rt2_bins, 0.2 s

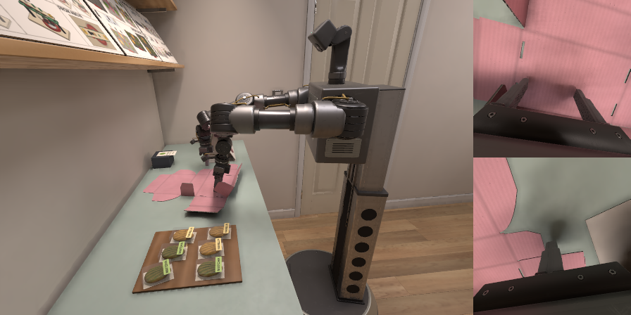R 689 -200 31, 0 0 -100, 2 -100 0, 0. L 557 46 28, 21 1 -98, 2 -100 -1, 90. Base. Camera 278 968 552, 18 -91 -37, -98 -17 -5

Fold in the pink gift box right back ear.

0 128 128 127 128 128 128 255 128 128 128 128 128 128 47 128 128 128
